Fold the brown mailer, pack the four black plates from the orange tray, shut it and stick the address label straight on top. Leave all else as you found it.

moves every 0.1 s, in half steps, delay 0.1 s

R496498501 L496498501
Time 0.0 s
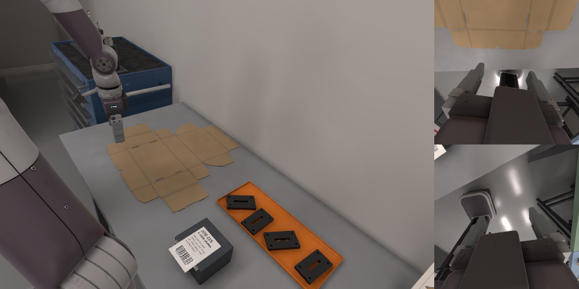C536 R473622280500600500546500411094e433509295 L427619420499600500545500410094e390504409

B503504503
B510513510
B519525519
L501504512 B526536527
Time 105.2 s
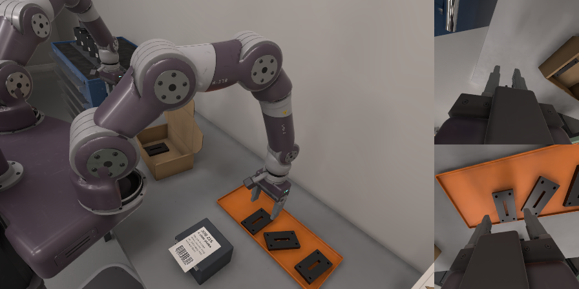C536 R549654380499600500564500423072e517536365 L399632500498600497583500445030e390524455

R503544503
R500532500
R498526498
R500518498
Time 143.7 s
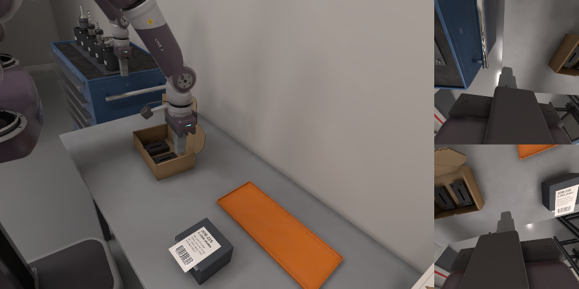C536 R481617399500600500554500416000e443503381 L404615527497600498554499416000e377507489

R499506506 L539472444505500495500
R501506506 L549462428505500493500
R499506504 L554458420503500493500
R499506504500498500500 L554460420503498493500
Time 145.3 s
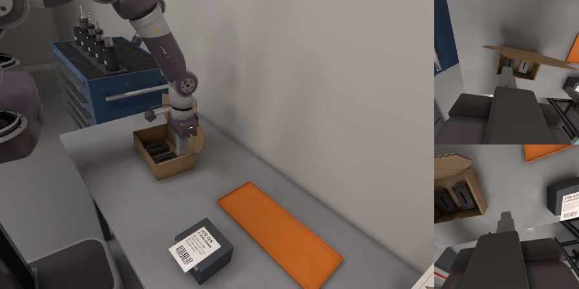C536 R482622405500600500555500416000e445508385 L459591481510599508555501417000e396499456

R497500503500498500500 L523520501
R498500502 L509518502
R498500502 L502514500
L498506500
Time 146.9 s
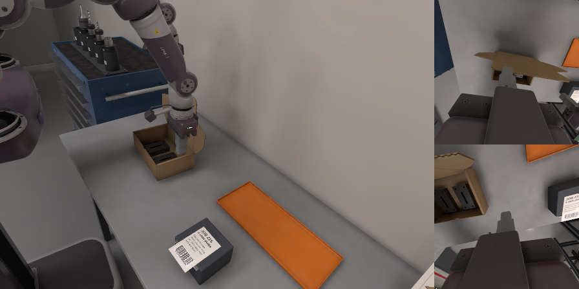C536 R481622406500600500555500417000e445508386 L466595481511599508555500417000e401505457

L498506500
L498506498
L489508494
R498500500 L477510487
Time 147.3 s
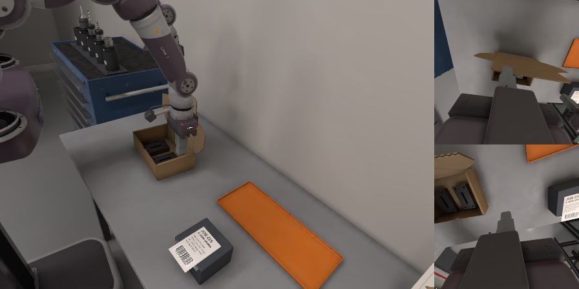C536 R481622406500600500555500417000e445508386 L466596481511599508555500417000e402506457

L469512482
L469514482
L479512488
hold
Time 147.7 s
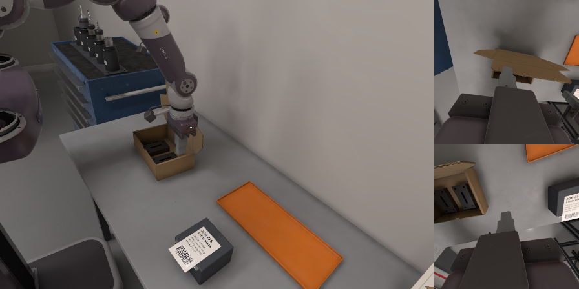C536 R481623405500600500555500417000e445509386 L461596478512599508555500417000e399502455

L496512499
hold
L493512497
L480520492
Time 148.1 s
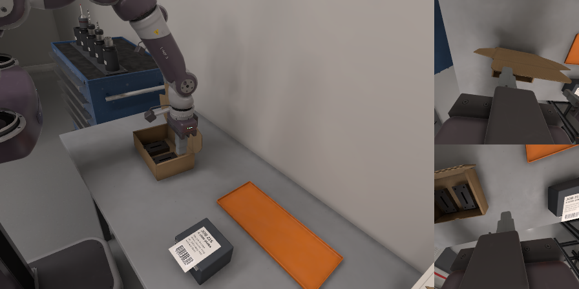C536 R481623406500600500555500417000e445509386 L460596477512599508555500417000e399501455

L466528485
L466542483500500500500
L473554490503500497500
L480564494
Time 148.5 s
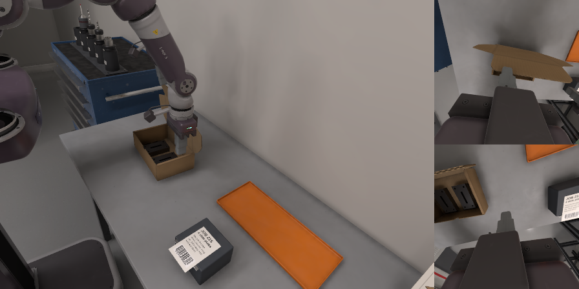C536 R481622405500600500555500417000e445509386 L456598474514599508555500417000e397499454

L483558496
L482552494
L484546493
L487544497
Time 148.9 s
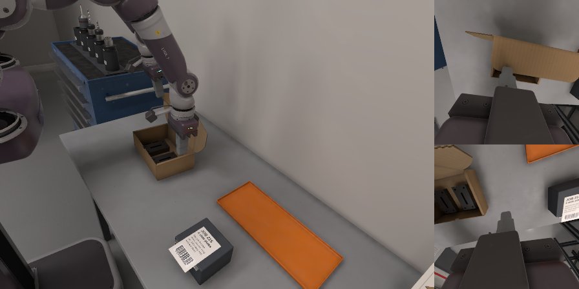C536 R482623406500600500555500417000e445509386 L453611473514599509555500417000e399503453

L492542500
L499536504
L504524509
R498498500 L498492511
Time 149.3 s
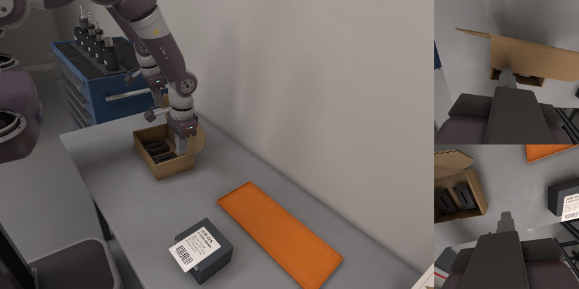C536 R481623406500600500555500417000e445508386 L452619472514599509555500416000e402508454

L488456511498500502500
L478432521497500505500
R498498502 L471428535495500507500
R511500514 L463456555494500510500
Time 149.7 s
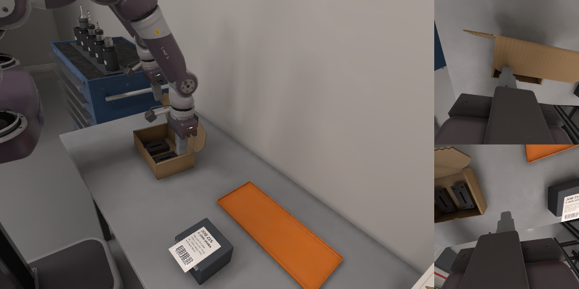C536 R481623406500600500555500417000e445508386 L451612475513599508555500416000e399503455

R529502528 L455492575494498511500
R536504535 L451512585492498512500
R537506537 L455518584494500511500
R536504535 L468530579496500509500
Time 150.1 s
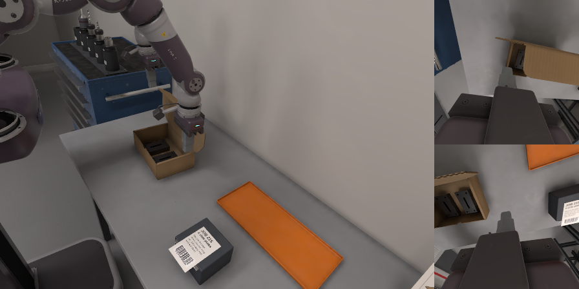C536 R487623411500600500555500417000e447513388 L442607490505600503555500417000e394502465

R536504531 L487544570495500507500
R536504533 L508556554
R538504535 L526562535
R536504533 L530554524
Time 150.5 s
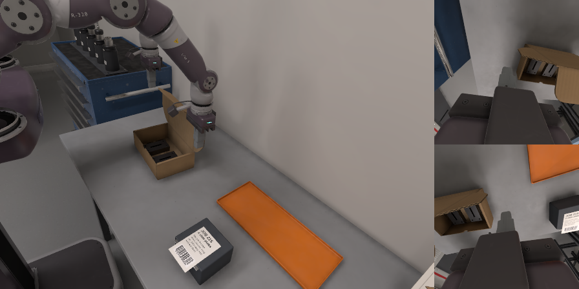C536 R495625419500600500555500417000e451520392 L440617505500600499555499416000e396514476

R533504528 L524540515
R518502516 L514520507
hold
R498496498
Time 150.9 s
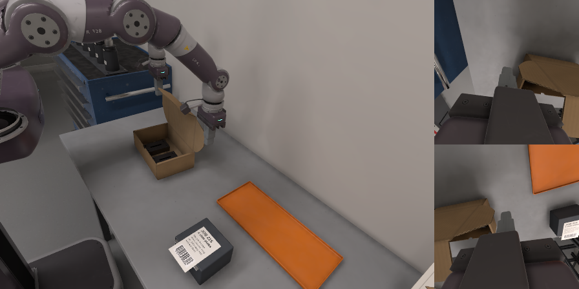C536 R502626425500600500555500417000e454528395 L445626510499600499555500417000e400525478

hold
hold
hold
hold
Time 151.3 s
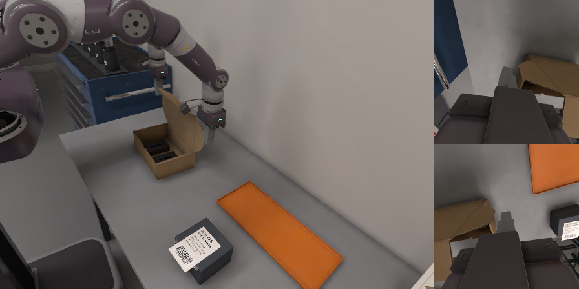C536 R502626425500600500555500417000e454528395 L445626509500600500555500417000e400525478

R500498498
R500498498
hold
hold
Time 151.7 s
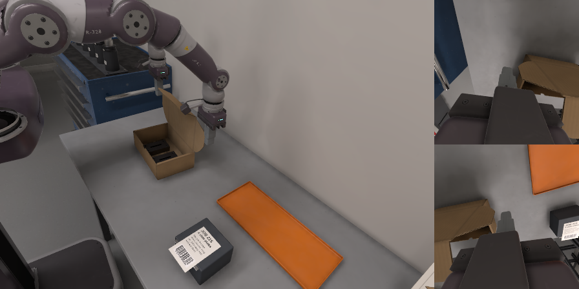C536 R503626425500600500555500417000e454528395 L445626509500600500555500417000e400525478

R493498506 L505496493
R486498520 L516494478
R483498524 L517494474
R488498513 L509496484
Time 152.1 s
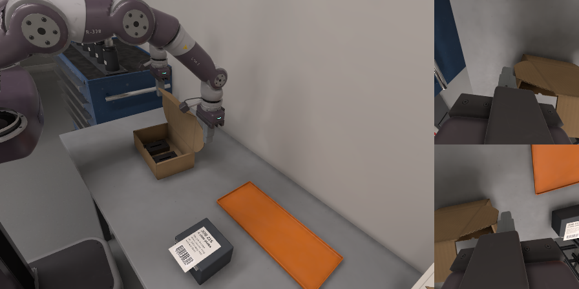C536 R501626428500600500555500417000e453528396 L448626507500600500555500417000e401525477

R493498506 L502498491
L501498496
R496498501 L501498496
R496498501
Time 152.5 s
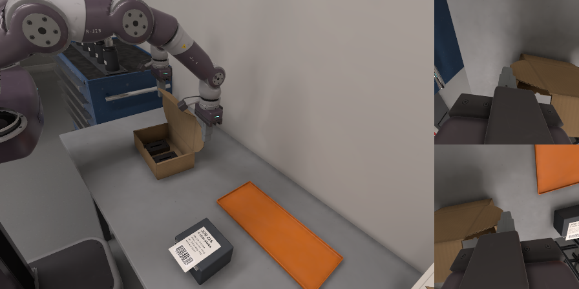C536 R500626429500600500555500417000e452528397 L449625505500600500555500417000e402525476

L501498494
hold
hold
R480498492 L487498487
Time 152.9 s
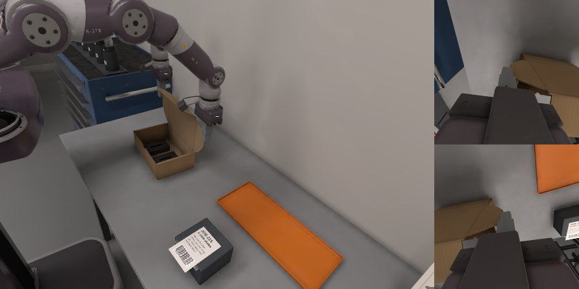C536 R500626429500600500555500417000e452528397 L449625505499600500555501417000e402525476

R464498485502502502500 L474498475498500498500
R456498485507502505500 L470498466493500495500
R453498492512500510500 L473500461488500492500
R453498502518498515500 L482498457481500488500
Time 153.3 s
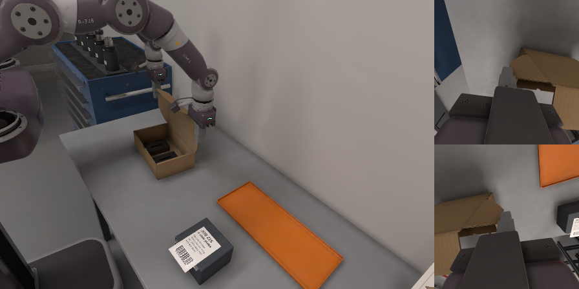C536 R493626426499600503555503416000e450523396 L444625500502600497555497417000e401520475

R453498510524500517500 L490498453476500485500
R452500517527500519500 L498500453474500483500
R455500520527500519500 L502500452472500484500
R459498526527500519500 L508500451474500483500
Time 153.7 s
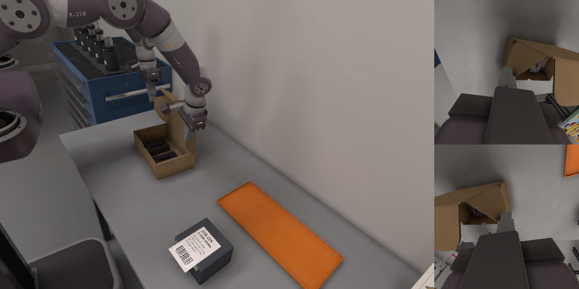C536 R483626429487597520553524419000e450519392 L442625490513597480554476419000e397517476

R464498531524500515500 L514498454476500483500
R472496531519500512500 L518498461480500486500
R480496531514500509500 L522496471488500490500
R487498532 L523498476493500495500
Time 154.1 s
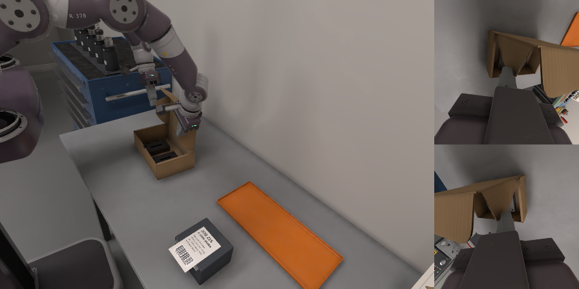C536 R477626436477591535550542424000e450521391 L446625481523591465550458424000e397518477

R493498524 L519498485498502498500
R513498487490500494500 L494498518510500506500
R536498451479500486500 L469498552521498514500
R555498445473500481500 L469498572526500517500
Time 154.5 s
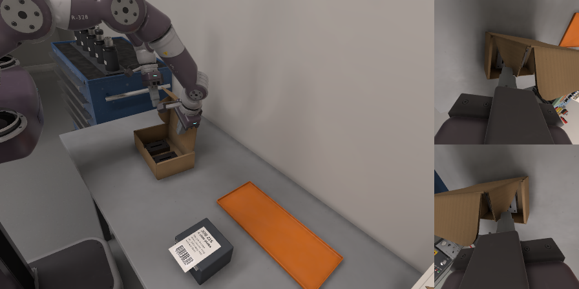C536 R478626436479592532551538423000e450522393 L447625482521593468551462423000e398519476

R562498458473500481500 L486498575527500519500
R562500492476500483500 L519500559524500517500
R552500523479500486500 L543500538521500514500
R529498522488500490500 L531498518514500507500
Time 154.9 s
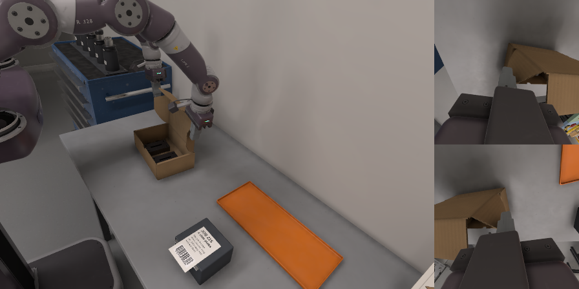C536 R491626432490598514554517418000e452523393 L448625496509599485554483418000e399521477

R510498508 L510498506
R498496498
hold
hold
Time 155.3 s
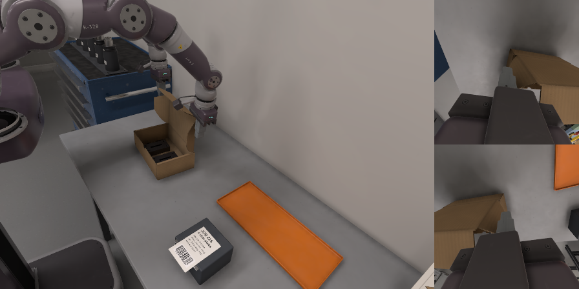C536 R494625434493599511555513417000e452526396 L450625498507599489554487417000e401523475

hold
hold
hold
L498498498
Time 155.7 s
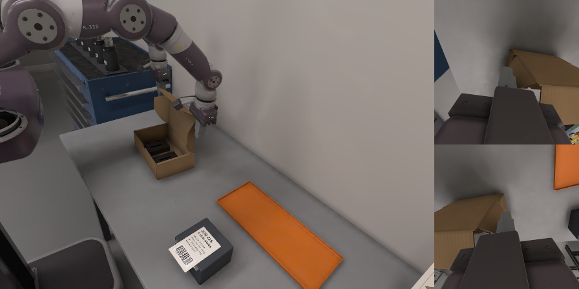C536 R494626434493599511555513417000e452526396 L451626498507599490555488417000e402523475

hold
hold
hold
R495498515 L514498489
R493498532 L526498480
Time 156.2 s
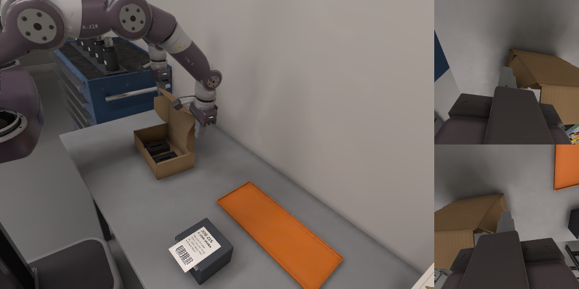C536 R494626434493599511555513417000e452526396 L451626498507599490555488417000e402523475

R485498536 L526498472
R478498529 L520496469
R485496516 L508498480
R493498506 L502498489
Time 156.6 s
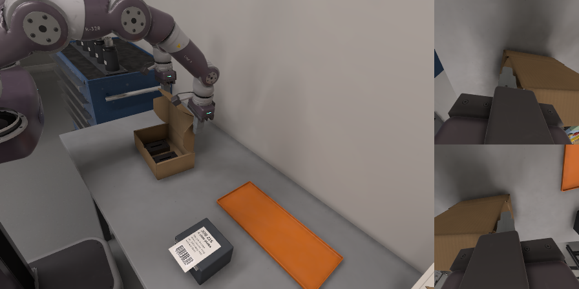C536 R491626441493599511554513417000e450527400 L456626493507599490555488417000e404525472

R496498501 L499498496
hold
hold
R496498501 L500498498
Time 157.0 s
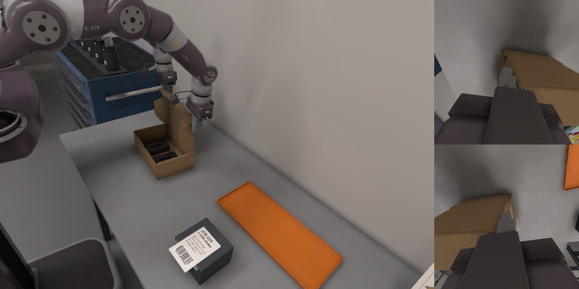C536 R490626442493599511555513417000e449527401 L457625492507599490554488417000e405525472

R495498505 L503498493
R495498505
R495498503
R483500496502500502500 L491500486498500498500
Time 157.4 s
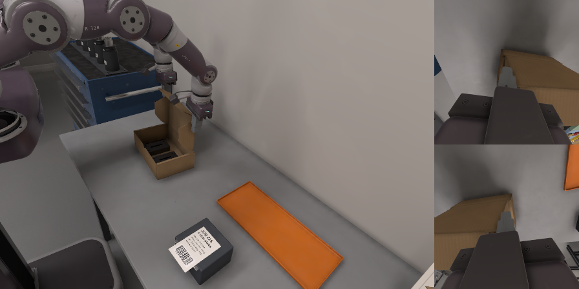C536 R490626442493599511555513417000e449527401 L457625491507599490554488417000e405525471

R466500487505500503500 L474500475495500497500
R450506478505500505500 L459506464495500497500
R443512474505500505500 L454512457493500497500
R441522472506500507500 L454522457491500498500
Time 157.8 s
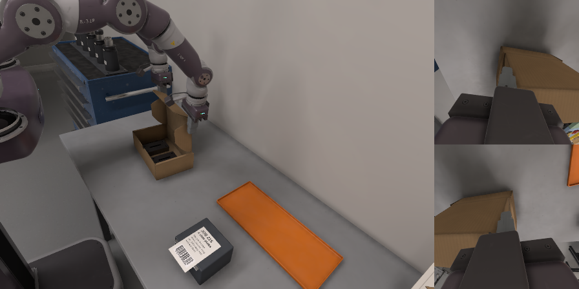C536 R485626439492599513554515418000e448523399 L452626488509599488554485417000e403520471

R446528477506500509500 L458530460491500496500
R451536480506500507500 L463538463491500498500
R457544483 L468544466
R464548485 L473548471
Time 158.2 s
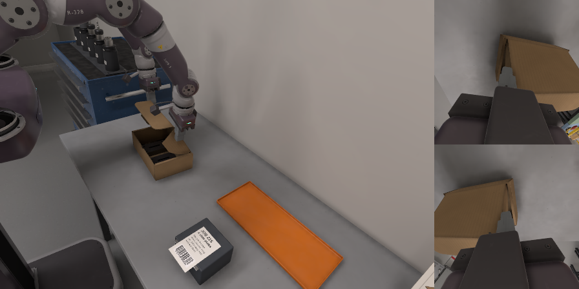C536 R475631433490598518554521418000e446520396 L442631481512598484554480418000e400518471

R469552488499498504500 L478552476
R476554493 L485552481
R480552494 L488552482
R483538498 L491536486
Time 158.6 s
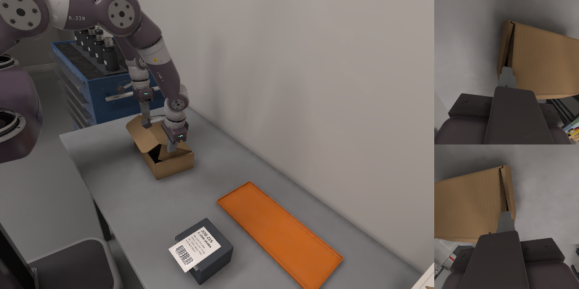C536 R470641429489598517554520418000e447525397 L437641478512598483554480419000e401524471

R488516501 L495516489
hold
hold
R492500500 L499498496
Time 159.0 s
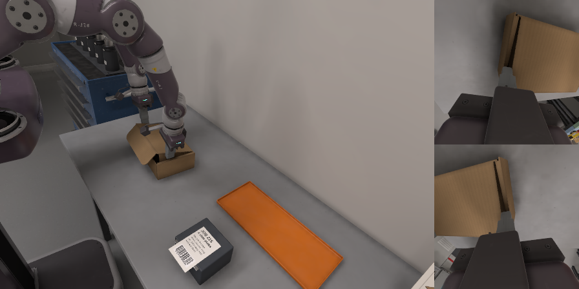C536 R468646428489598517554520418000e447529397 L436646477512598484554480419000e402527471

R485496481 L501490512
R476490456 L505478534496502499500
R454480441500500500500 L524458546493502495500
R429472438498500500500 L545442545493500495500
